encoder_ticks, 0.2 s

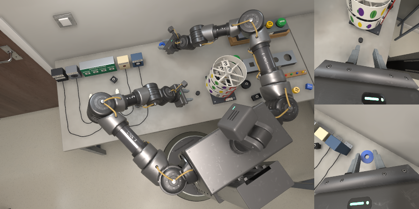R joints 101 21 -123 91 -28 -21 -50, 706 -93 121, 63 32 -71, 45 -89 0, 37. L joints 99 19 -115 125 -22 -6 -92, 366 -51 129, -12 -69 -71, -99 17 1, 39. Torso joints 756. Base. Camera 120 289 1269, 24 -14 -96, -51 -86 0
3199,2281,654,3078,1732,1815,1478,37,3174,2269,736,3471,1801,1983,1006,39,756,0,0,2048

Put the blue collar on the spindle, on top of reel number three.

3265,2386,624,3202,1786,1876,1371,1,3127,2182,726,3387,1820,1964,997,39,755,0,0,2048
